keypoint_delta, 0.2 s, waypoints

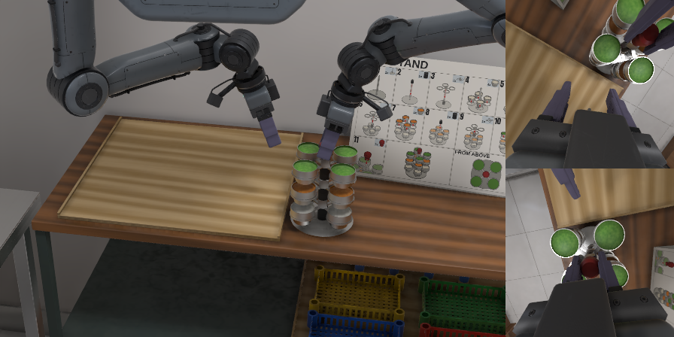R 169 873 1570, -26 97 5, 16 -1 99, 30. L 52 862 1620, 33 94 6, 18 0 -98, 63. Base. Camera 1057, 1 51 86, 100 -2 0

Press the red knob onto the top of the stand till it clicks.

R500514497502500509499500491 L499500499501501500501501500 B500500500
